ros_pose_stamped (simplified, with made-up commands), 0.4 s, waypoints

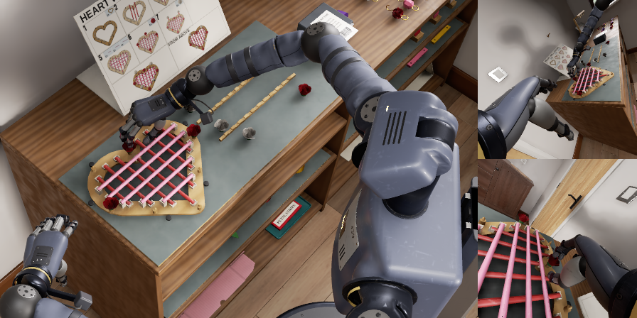R 616 -350 59, 34 22 -91, 75 51 41, 34, tips 15 23 124, 24 70 125, 7 73 125, -10 40 66, -22 39 60. L 658 71 248, -2 -41 -91, -5 91 -40, 96, tips 15 12 123, 21 -106 124, 4 -106 125, -13 -107 122, -28 -104 102. Camera 296 711 1621, 3 -56 -83, -99 -14 5
right_pose: {position: {x: 0.6162, y: -0.3497, z: 0.0591}, orientation: {x: 0.458, y: 0.864, z: 0.183, w: 0.101}}
right_gripper: {position: 0.0335}
right_thumb: {thumb_x: 0.0152, thumb_y: 0.0233, thumb_z: 0.1243}
right_index: {index_x: 0.0237, index_y: 0.0702, index_z: 0.1253}
right_middle: {middle_x: 0.0066, middle_y: 0.0734, middle_z: 0.1248}
right_ring: {ring_x: -0.0102, ring_y: 0.0403, ring_z: 0.0662}
right_little: {little_x: -0.0217, little_y: 0.0386, little_z: 0.0595}
left_pose: {position: {x: 0.6579, y: 0.0715, z: 0.2484}, orientation: {x: 0.020, y: -0.978, z: 0.207, w: 0.016}}
left_gripper: {position: 0.0960}
left_thumb: {thumb_x: 0.0151, thumb_y: 0.0120, thumb_z: 0.1231}
left_index: {index_x: 0.0211, index_y: -0.1057, index_z: 0.1242}
left_middle: {middle_x: 0.0040, middle_y: -0.1062, middle_z: 0.1253}
left_ring: {ring_x: -0.0125, ring_y: -0.1069, ring_z: 0.1215}
left_little: {little_x: -0.0281, little_y: -0.1044, little_z: 0.1022}

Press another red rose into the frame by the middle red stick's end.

right_pose: {position: {x: 0.6137, y: -0.3495, z: 0.0683}, orientation: {x: 0.458, y: 0.868, z: 0.172, w: 0.091}}
right_gripper: {position: 0.0292}
right_thumb: {thumb_x: 0.0152, thumb_y: 0.0294, thumb_z: 0.1243}
right_index: {index_x: 0.0236, index_y: 0.0706, index_z: 0.1253}
right_middle: {middle_x: 0.0066, middle_y: 0.0748, middle_z: 0.1254}
right_ring: {ring_x: -0.0102, ring_y: 0.0402, ring_z: 0.0658}
right_little: {little_x: -0.0210, little_y: 0.0386, little_z: 0.0591}
left_pose: {position: {x: 0.6605, y: 0.0704, z: 0.2472}, orientation: {x: 0.021, y: -0.978, z: 0.207, w: 0.017}}
